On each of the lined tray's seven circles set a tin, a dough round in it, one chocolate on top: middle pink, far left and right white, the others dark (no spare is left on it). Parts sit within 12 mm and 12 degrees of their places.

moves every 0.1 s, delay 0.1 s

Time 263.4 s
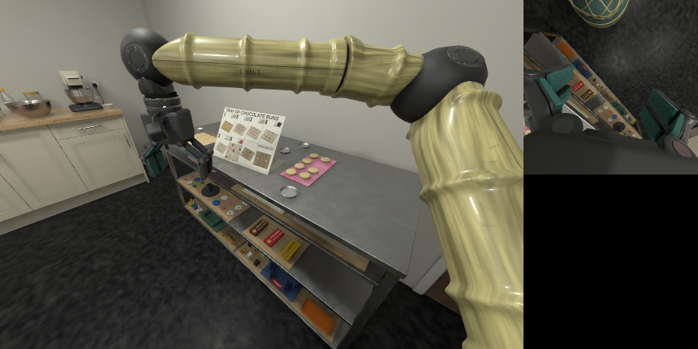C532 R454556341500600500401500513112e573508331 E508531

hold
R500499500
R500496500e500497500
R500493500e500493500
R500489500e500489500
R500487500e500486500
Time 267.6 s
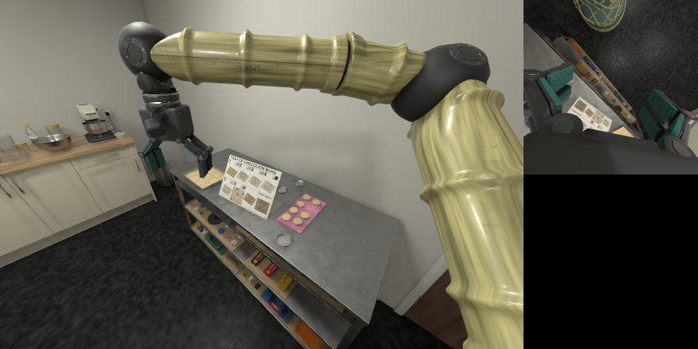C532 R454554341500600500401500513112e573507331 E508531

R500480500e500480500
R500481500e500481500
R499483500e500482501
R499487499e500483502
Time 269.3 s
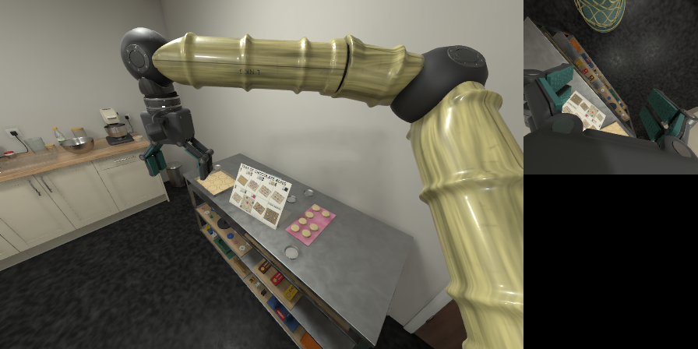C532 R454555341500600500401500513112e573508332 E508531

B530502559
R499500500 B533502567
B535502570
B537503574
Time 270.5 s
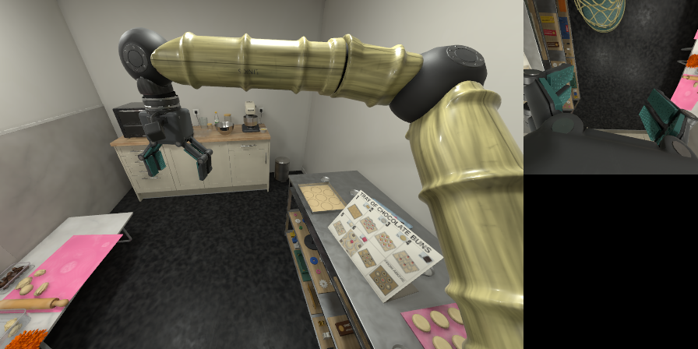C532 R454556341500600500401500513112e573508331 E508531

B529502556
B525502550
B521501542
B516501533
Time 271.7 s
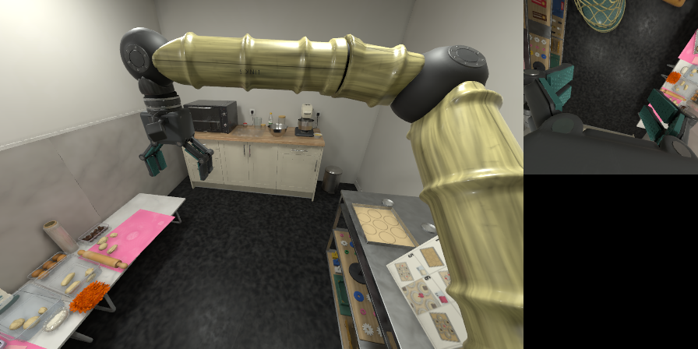C532 R454555341500600500401500513112e573508332 E508531

B530500496
B534500494
B539500495
B544500496
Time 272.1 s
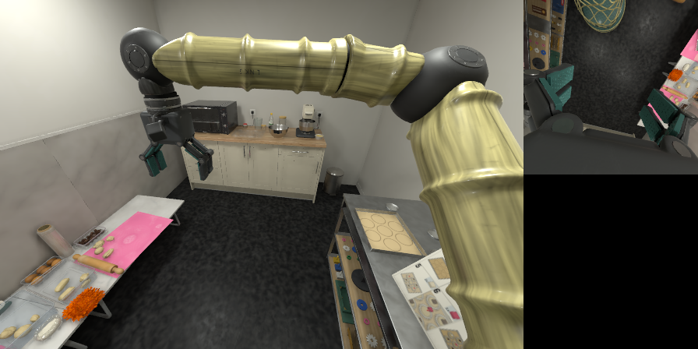C532 R454555341500600500401500513112e573508332 E508531

R499500501 B548500496
B551500496
B555499496
B559499496
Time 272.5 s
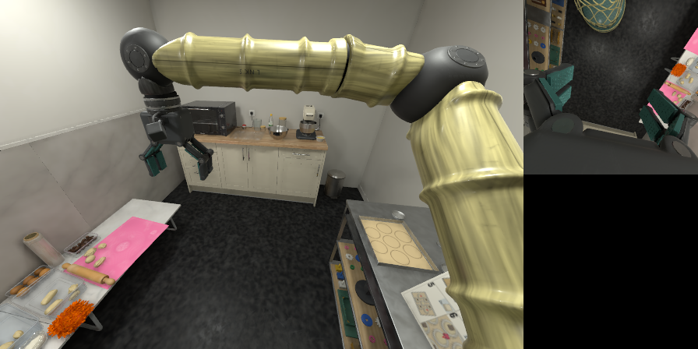C532 R454555341500600500401500513112e573508331 E508531

B561499498
B563499499
B566499499
B566499500
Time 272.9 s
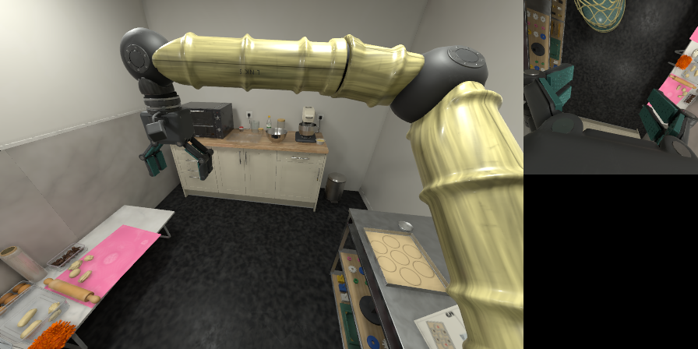C532 R454555341500600500401500513112e573508331 E508531

B568499501
B568500501
B568500501
B568500500
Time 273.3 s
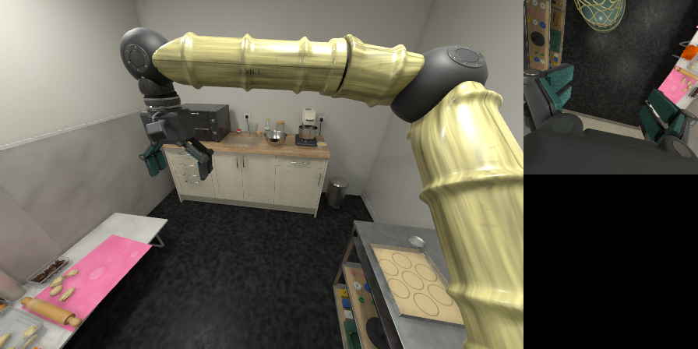C532 R454555341500600500401500513112e573508331 E508531

B566500500
B565500500
B564500500
B561500501
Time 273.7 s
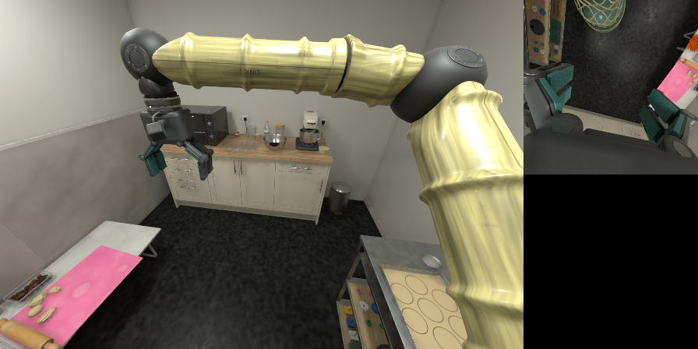C532 R454555341500600500401500513112e573508331 E508531

B559500501
B556500500
B553500500
B548500500
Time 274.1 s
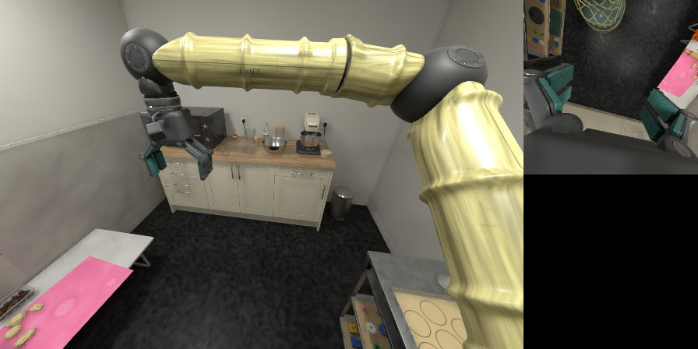C532 R454555341500600500401500513112e573508331 E508531

B544500500
B540500500
B536500500
B531500500
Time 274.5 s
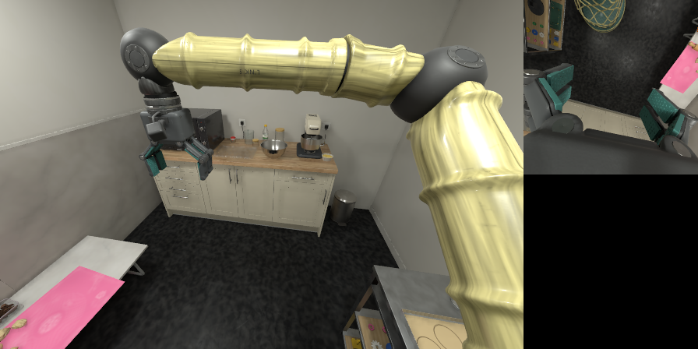C532 R454555341500600500401500513112e573508331 E508531

B526500500
B521500500
B515500500
B509500501
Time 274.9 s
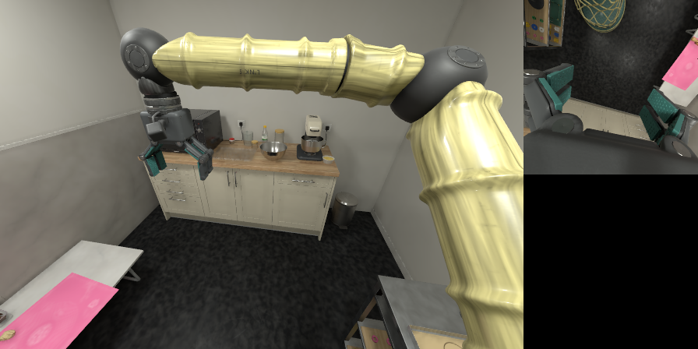C532 R454556341500600500401500513112e573508331 E508531

B504500501
B502500497
B502500491
B503500483
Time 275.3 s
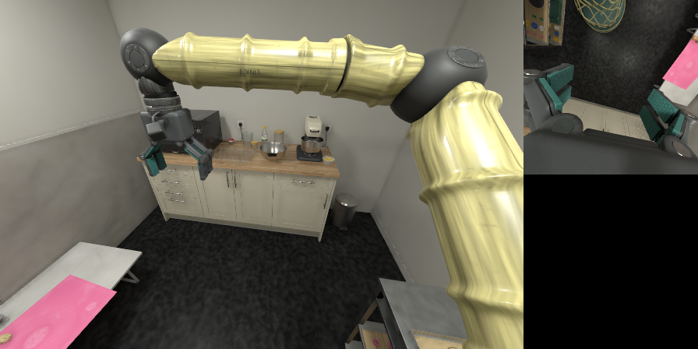C532 R454555341500600500401500513112e573508331 E508531

B504500475
B506499468
R501500500 B508499461
B509499455
